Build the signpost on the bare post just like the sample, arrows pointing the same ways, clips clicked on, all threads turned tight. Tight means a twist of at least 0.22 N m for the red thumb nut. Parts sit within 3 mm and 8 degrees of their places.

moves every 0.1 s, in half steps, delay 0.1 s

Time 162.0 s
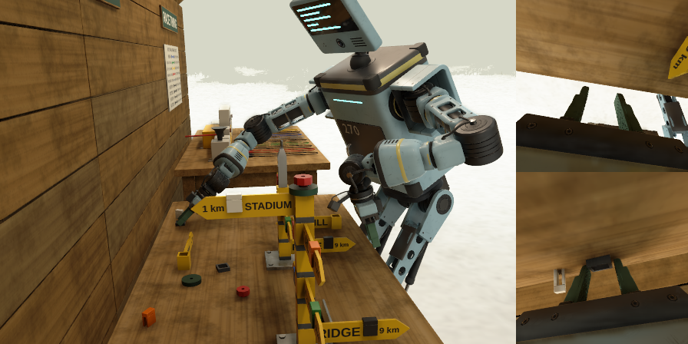C513 R415648683428569493509500400035e495569737 L575624557526596499502500600044e628550529

hold
hold
R500500500500500500493
R500500500500500500504
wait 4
R504476502
R512448499
R525420489500490500500
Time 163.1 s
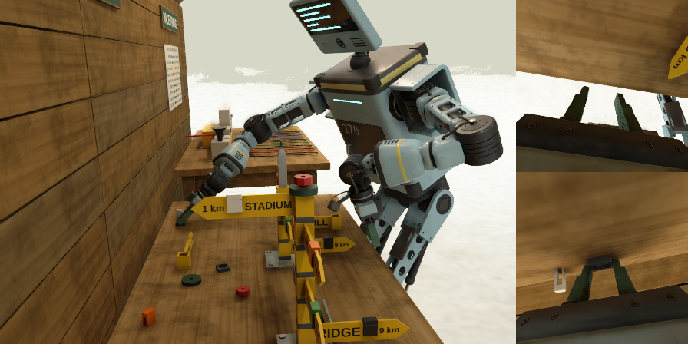C513 R416645683428569493509500400035e494566741 L574624557526596499502500600044e628550529

R540406474499478502500e493446554
R555398457499468502500e495440550
R570402440499462502500e497446540
R576406429501458503500e497452530
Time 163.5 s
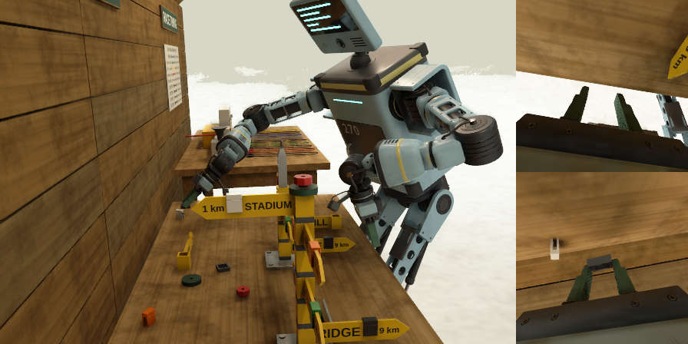C513 R424627677429569483523499403035e494557749 L575624557526596499502500600044e628550529

R581408425501456503500e495454520
R579410424500456500500e495454511
R580410422500454500500e494452504
R581408420500454500500e492450494
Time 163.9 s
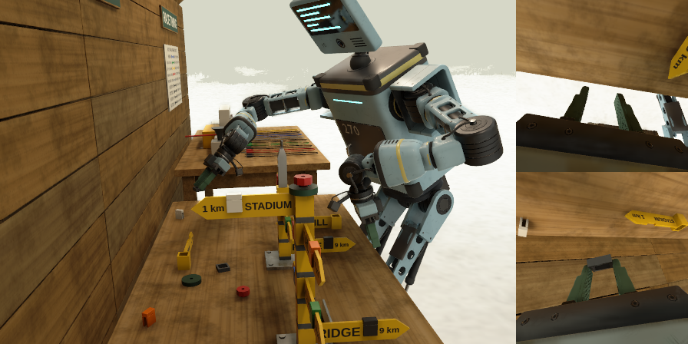C513 R441607662437568462552500414035e493547754 L575624557526596499502500600044e628550529

R582412423500454500500e491450487
R580410422500454500500e490446482
R582412423500454500500e491444472
R582412423500454500500
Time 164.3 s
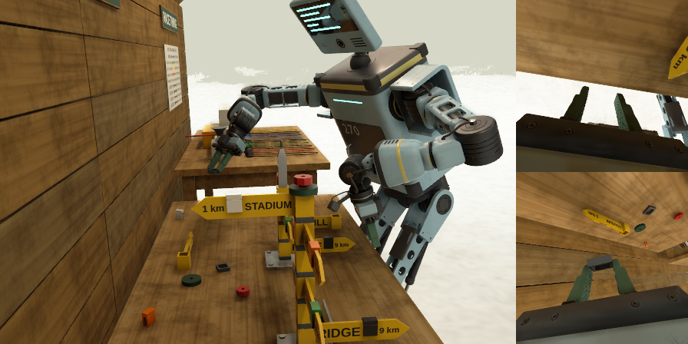C513 R460585643456568441580500440035e490533750 L575624557526596499502500600044e628550529

R582412423501452498500
R582416421501454498500
R582418421503456499500
R583424419503456499500e496456432
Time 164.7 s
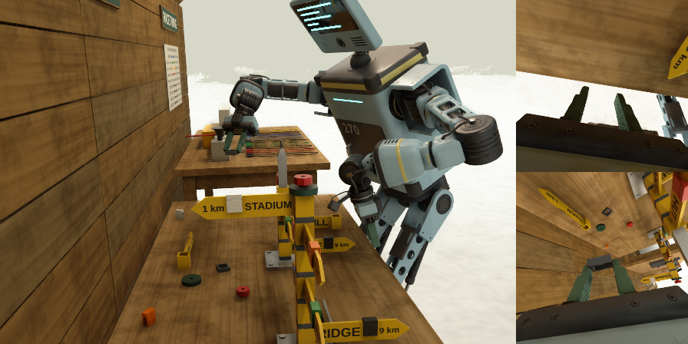C513 R475569628476568431594500467035e489525742 L575624557526596499502500600044e628549529

R587428417503458499500e498458422
R589440411501464498500e501472412
R589454407500470500500e508476405
R585474405500484500500e514478397
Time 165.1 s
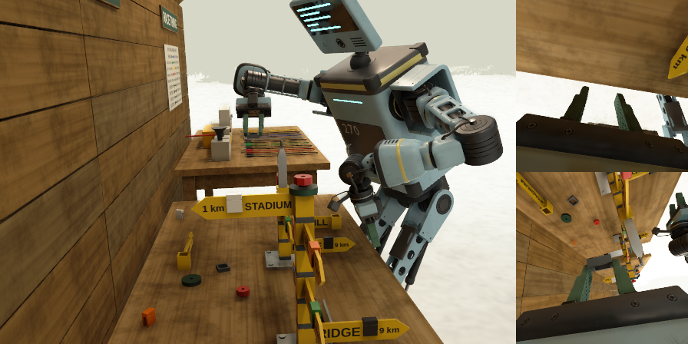C513 R493553609498569428600499496035e489516725 L575624557526596499502500600044e628550529

R577490408500496500500e520480404
R562500427e521484420
R540502452
R516502479
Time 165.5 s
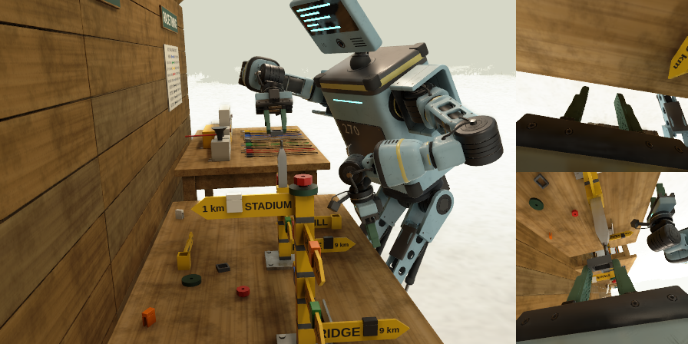C513 R511550589503570428600500503035e493511702 L575624557526596499502500600044e628550529

R505500494
hold
hold
R496512498500498500500
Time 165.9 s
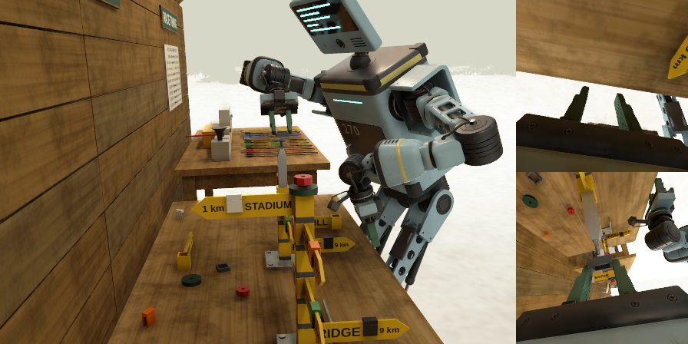C513 R512550587503569428600499503035e494512701 L575624557526596499502500600044e628550529

R495528497499498497500
R496546498
R498558499
R500566500
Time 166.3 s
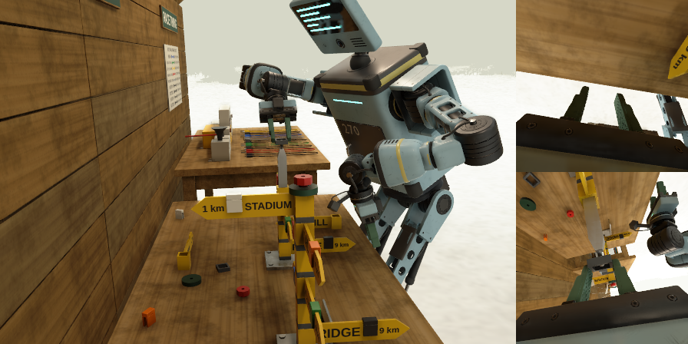C513 R511559587504569428600498504035e492517701 L574624557526596499502500600044e628550529

R500570500e496530494
R500580500e495536496
R498590499e495544496
R498584499e497548492
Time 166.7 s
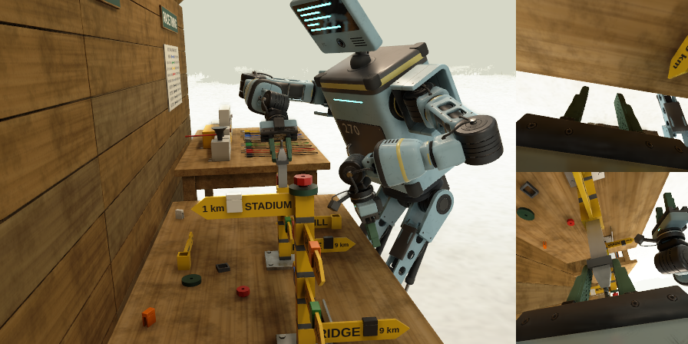C513 R512576587505569428600498505035e491526700 L575624557527596499502500600044e628550529

R498560499e499532497
R497548501
R497538501
R497524501
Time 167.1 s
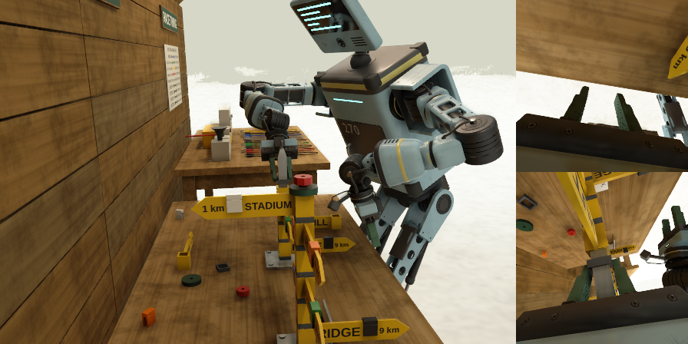C513 R512587587505569428600498505035e491532699 L575624557526596499502500600044e628549529

R497510501
hold
hold
R497502501500500500512
hold
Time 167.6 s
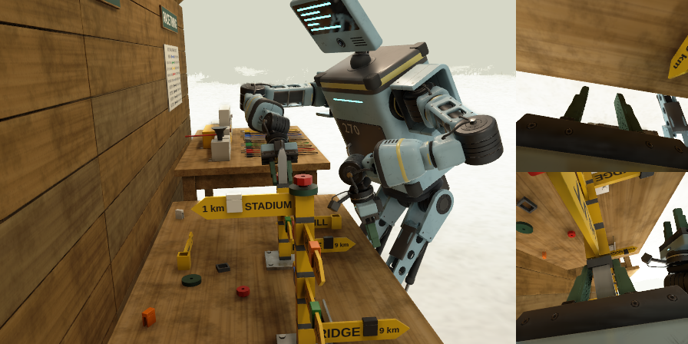C513 R512588587504569428600498505035e491533699 L575624557526596499502500600044e628549529

R498502499
hold
R500490509
R499474526
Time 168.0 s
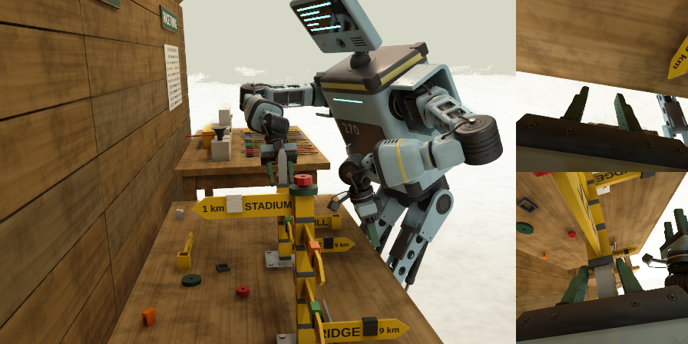C513 R511588587504569428600498505047e491533700 L575624557526596499502500600044e628549529

R495460544502504501500
R489452559508512502500e491456544
R473460569518530499500e495446540 L497498512
R451482574530552496500e502444525 L494496532
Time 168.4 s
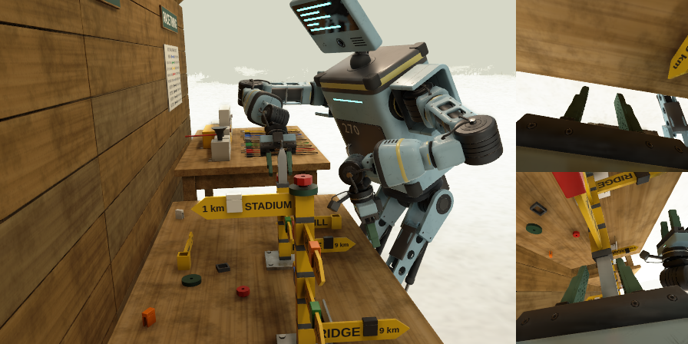C513 R510581595501571429600499500047e489527707 L574624557526596499502500600044e628550529

R434506571539568492503e506458501 L485494561
R431526563542572486500e509472480 L479492589
R437544557540574481504e507490475 L475494612
R443544553535574476500e507500470 L474492620e406536518
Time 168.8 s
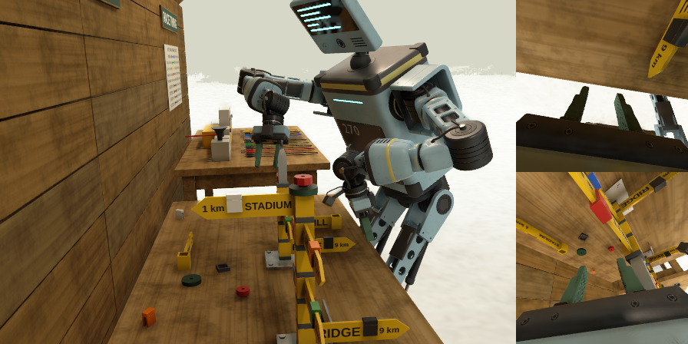C513 R497582612478588458587498451051e491518707 L571623573526596499502500600044e615556530

R453552549532574473500e504516471 L475500623e398542530
R458552544528574469500e503526475 L472504624e392548543
R466552541523572464503 L473508622e394552555
R468552540518572462500 L473512622e397550565
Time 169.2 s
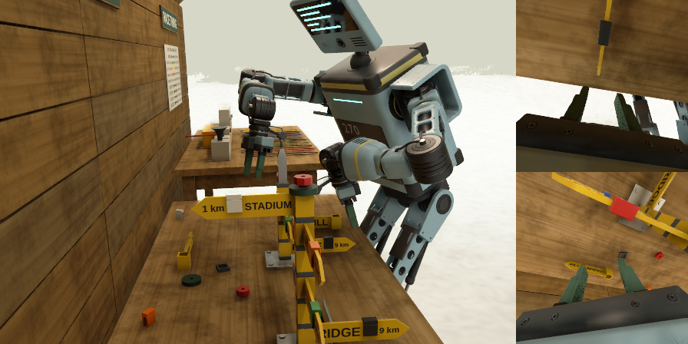C513 R486593622485598490547498412054e491523702 L565623599526596499502501600044e592566539

R474550537512572459500 L472514624
R476550533506572459500 L473516622
R478552529501572459504 L472516619502502501500
R479552528494572460500 L471518621
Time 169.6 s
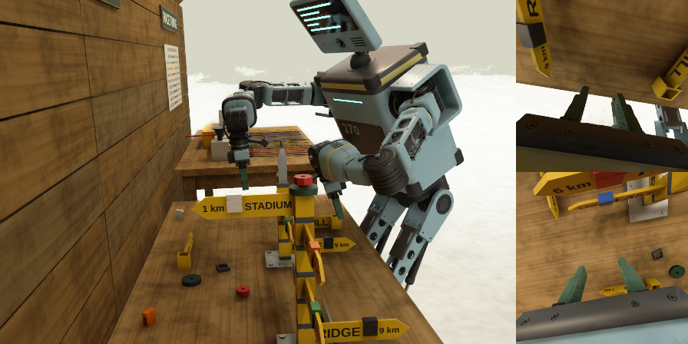C513 R481604630514599498494499400058e489535705 L559626625527596499502501600044e573576558

R478552525489572462500e491554553 L469518620
R474550523484572462500e494554566 L472516615
R470552522479574464500e498560576 L476512595e456512586
R464556521473574468500e505564586 L483508567
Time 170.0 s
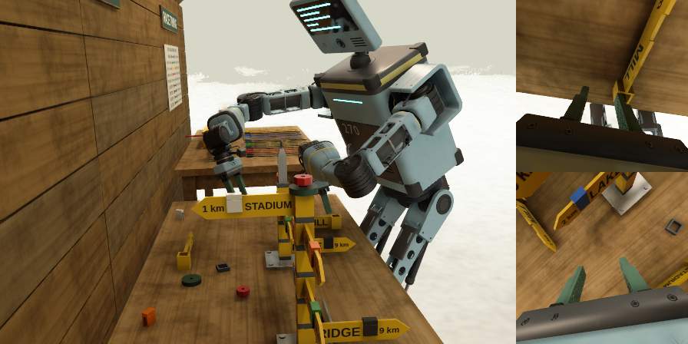C513 R477614635534592479449500414058e488544714 L554630648527596499503500600044e562581575

R455558521469570472500e513566583 L490504537
R448564522468566479500 L498504514
R446560521474556486500
R457546518482536492500 L500500500
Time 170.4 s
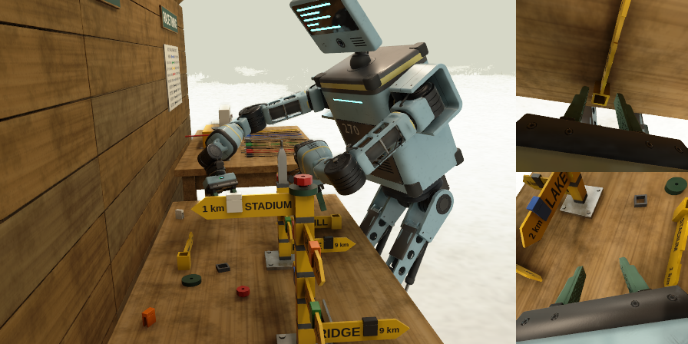C513 R466629641529575440410500457058e492562734 L551631657526596499503500600044e559581584

R473530512490520498500
R489514504496508500500
hold
hold
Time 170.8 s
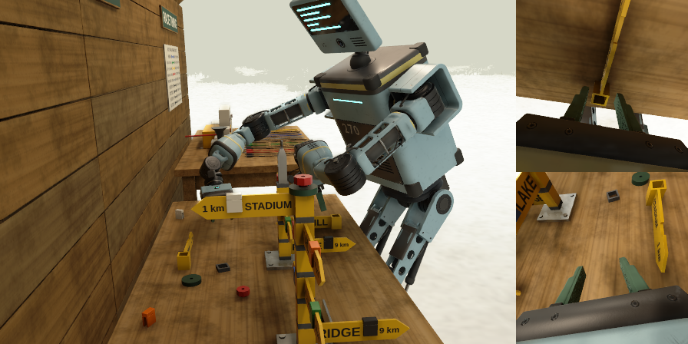C513 R461634643522569431405500470058e494566736 L551631657526597499503500600044e559581584

hold
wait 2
R501498498
hold
hold
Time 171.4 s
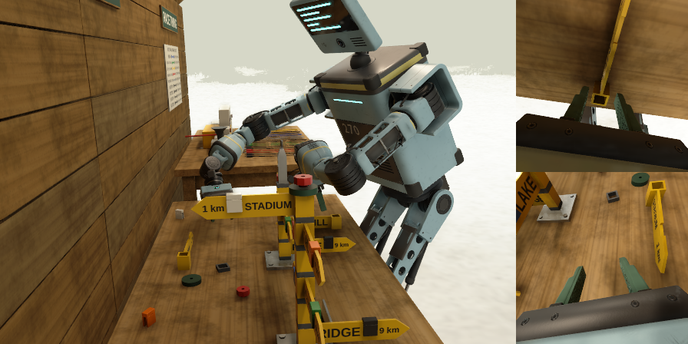C513 R461634642522570432405500469058e494566735 L551631657526597499503500600044e559581584

hold
L502522501500498500490
L503542503500498500481
L505552503500498500500
L505552503499498502496
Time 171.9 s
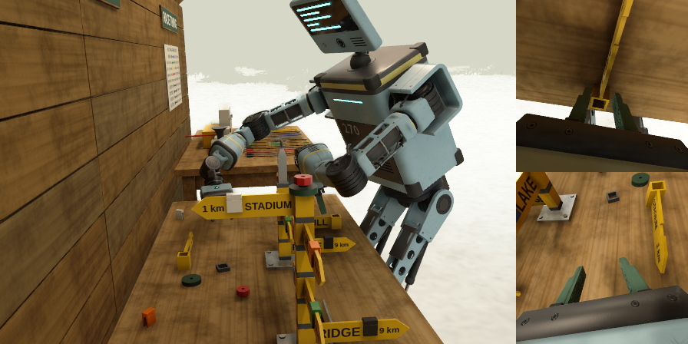C513 R461634642522570432405500469058e494566735 L552637658526597500502500600025e561584585

L505548503
L504536502
L502522501
hold
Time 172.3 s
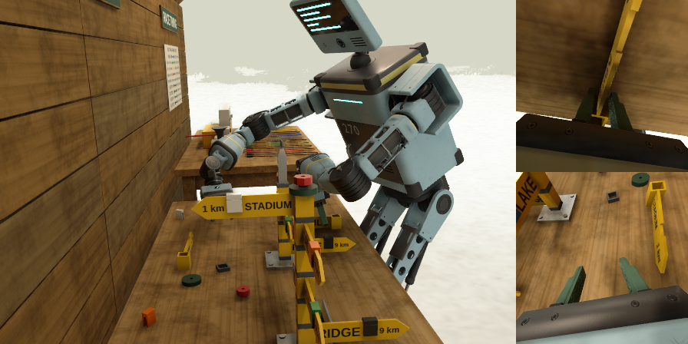C513 R461634642522570432405500469058e494566735 L553646658526597499501501600024e563588586

hold
L500500500500500500476
hold
hold
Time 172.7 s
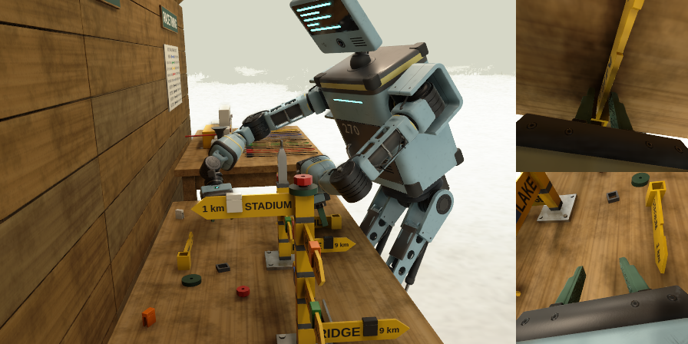C513 R461634642522570432405500469058e494566735 L553646658526597499501500600019e563588586

hold
hold
hold
R501500498 L498476499
L496448498
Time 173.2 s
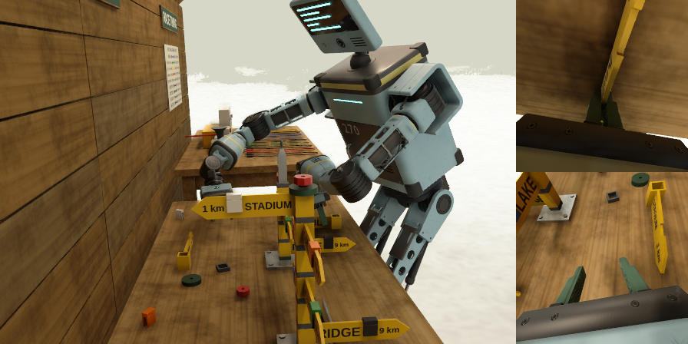C513 R461634643522570432405500469058e494566735 L553647658526597499501500600005e563588586

L495418497e476468491
L493394497e466452489
L490376493e452424485
L491370487e446394479
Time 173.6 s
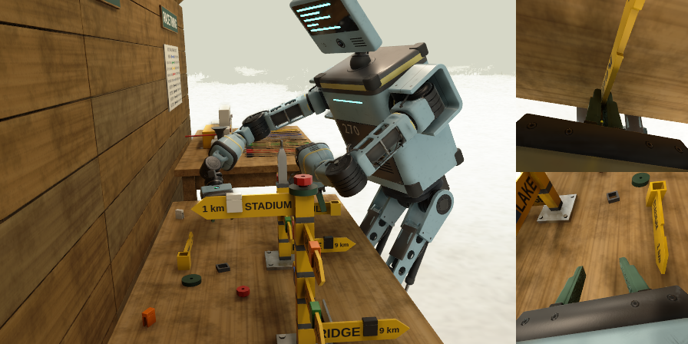C513 R461634642522570432405500469058e493566735 L552627657525597500501500600005e555577583

L490366482e450374475
L489366477e463376474
R500500500 L487370472501496498500e478380470
L482370467499492497500e492396465
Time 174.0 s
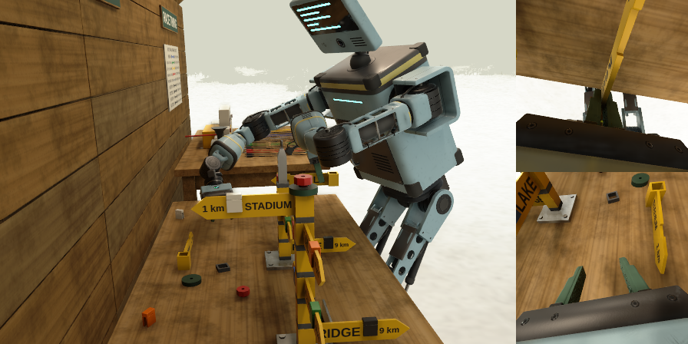C513 R461634642522570432405500469058e494566735 L549598653525597500500500600005e547550577

L475374462500486496500e504394462
L474378457500480496500e515400458
L466382449500472496500e525404459
L460388444500466496500e536408455
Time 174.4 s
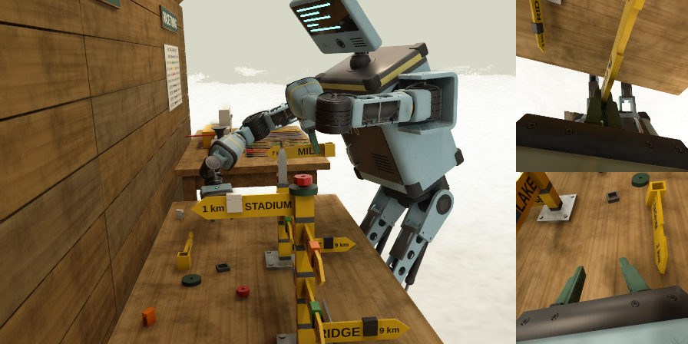C513 R461634642522570432405500469058e493566735 L544571645527596503488500599005e550529569

L450396435502458496500e541426455
L443408428502450496500e543448454
L435424417502440496500
L427440409500432496500
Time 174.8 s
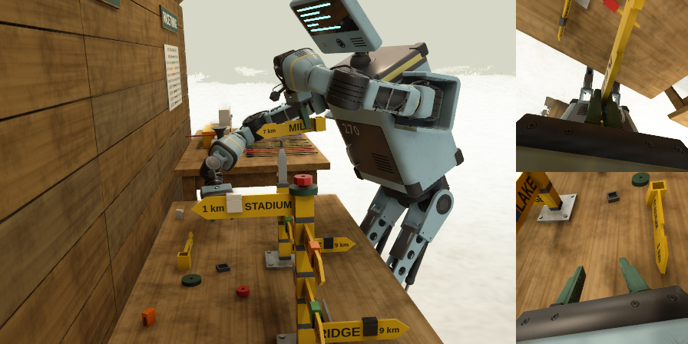C513 R461634642522570432405500469058e493566735 L533549630527595514455500589005e559516559

L426466402499426497500
L426482393497420501500
L434502384497416503500
L448516379495418502500
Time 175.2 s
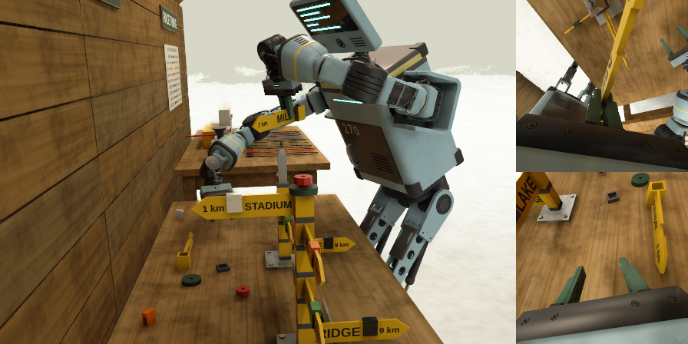C513 R461634642522570432405500469058e493566735 L517542608516595527414500551005e569515549

L468528378492426503500e562506451
L489528385492440503500
L501522408493460501500
L506516439496478500500
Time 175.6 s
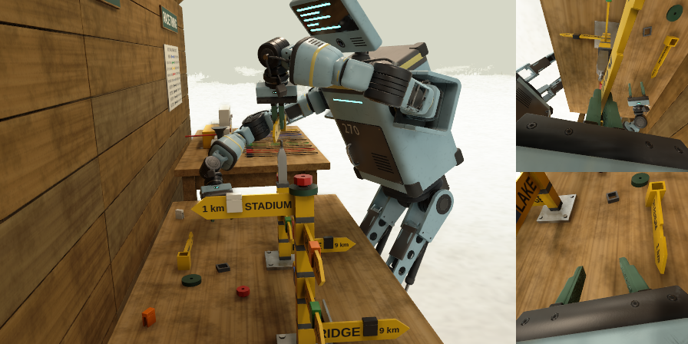C513 R461634642522570432405500469058e494565735 L512546586502596528400500506005e578516542

L504508471
hold
hold
L499498502
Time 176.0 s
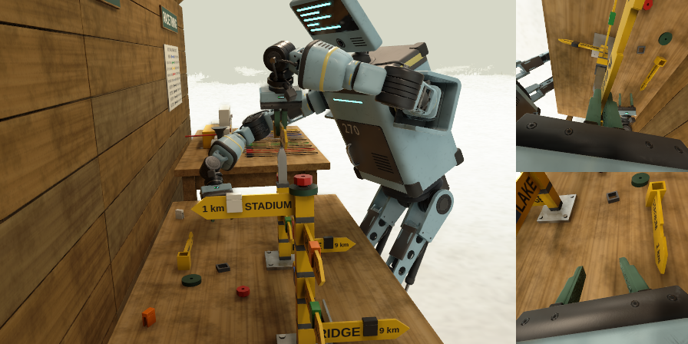C513 R461634642522570432405500469058e494566735 L512549577499597526400500496005e583518539

hold
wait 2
R499502502
hold
hold
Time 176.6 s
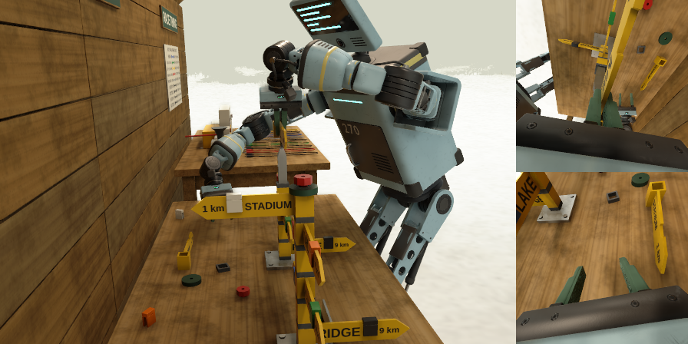C513 R461634643522570432405500469058e494566735 L512549577499597526400500496005e582518539

hold
L506506501498498499500
L508516502496496500500
L506536501496498500500
L503552499
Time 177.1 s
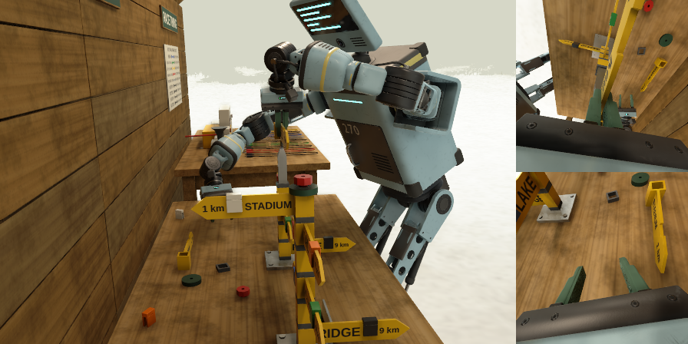C513 R461634643522570432405500469058e494566735 L513551578498597524400500495005e584519538

L501562498
L500566500e508522493
L502574501
L500578500
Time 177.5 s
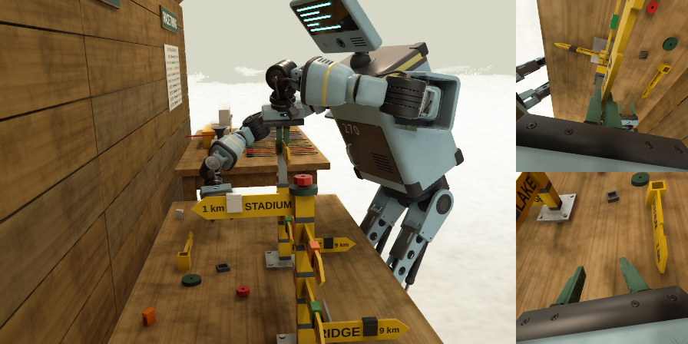C513 R461634643522570432405500469058e494565735 L514565578499597523400500495005e585525536

L500572500
L502556501
L502546501
L500536500
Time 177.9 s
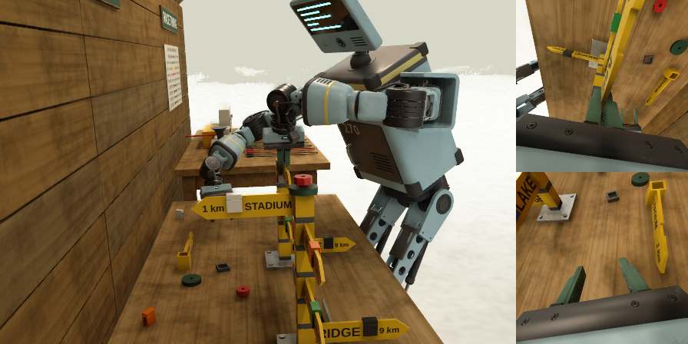C513 R461634642522570432405500469058e494566735 L514578577499597523400500495005e585530536

L500522500
L500510500
hold
hold
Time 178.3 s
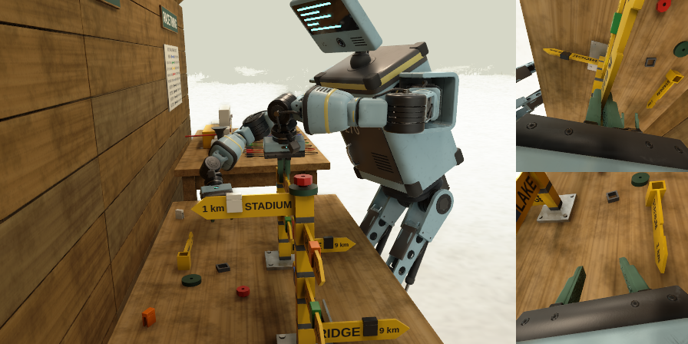C513 R461634643522570432405500469058e494566735 L514583577499597524400500495005e585532536

L500502500498500499519
hold
hold
hold
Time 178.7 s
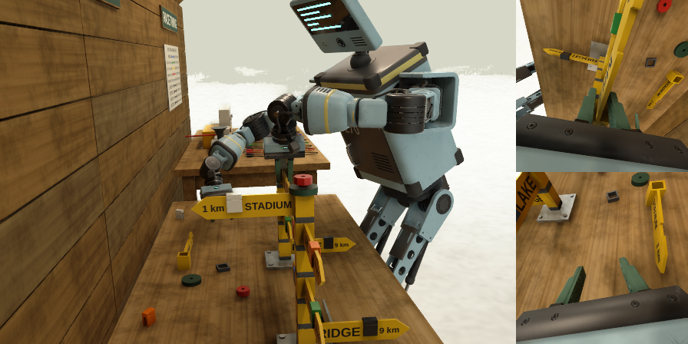C513 R461634643522570432405500469058e494566735 L514583577499597523400500495024e585533536

R502498505 L501488498
R504498515 L500468491
R505500522 L501446483e508472497
R504502524 L505432474e511466496
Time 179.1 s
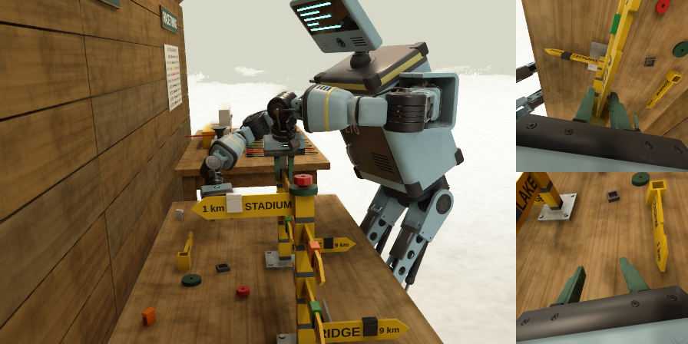C513 R462634645522570432405500469058e494565738 L514579576499597523400500495024e586529535

R503500517 L516428455500500500515e524472491
R499498506500502500500 L531432424e542478484
L542438403500500500510e555482481
L545444402e551486484
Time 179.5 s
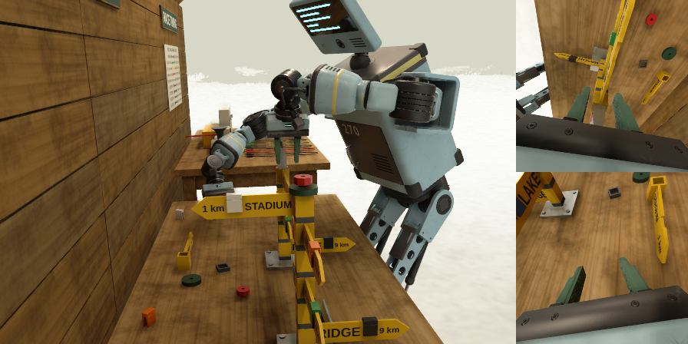C513 R462634647521569431405499470058e494565741 L517565566498597523400499495039e591525534

L538448418e543482489
L526464444
L514476469
L506490487
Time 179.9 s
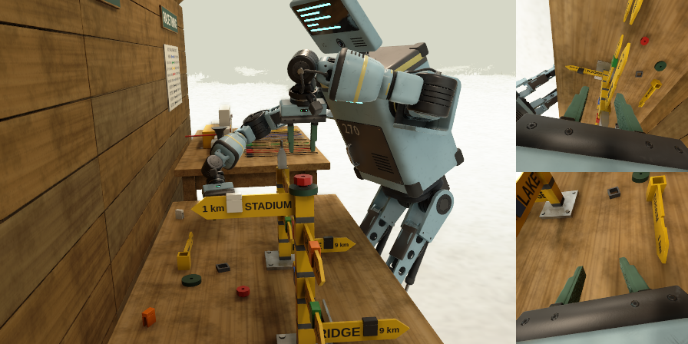C513 R462634647521570431405500470058e494565741 L526554548498597523400500495044e600522531

hold
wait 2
B500501499
B500503496
B500507491
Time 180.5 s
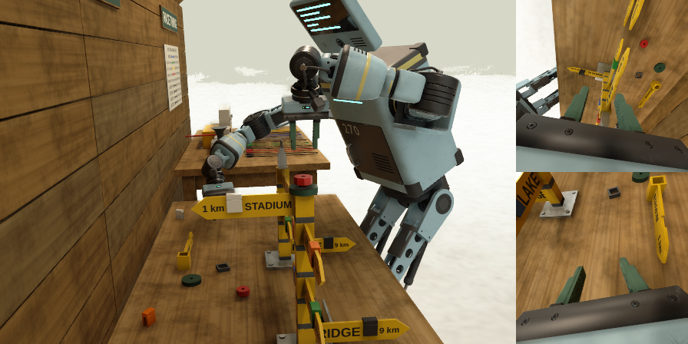C513 R462634647521570431404500470058e495565741 L526553548499597523400500495044e600522531

B500511485
B501515480
B501518476
R500500500 B501522472
